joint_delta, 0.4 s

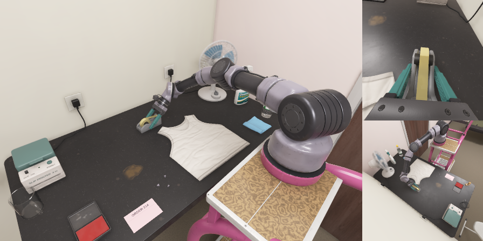R joints 27 95 44 46 -18 69 51, 957 -58 21, 4 75 -66, 100 -5 0, 54. Camera 133 478 766, 58 -56 -59, -69 -72 1

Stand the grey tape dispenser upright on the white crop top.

R520458515555492488529490
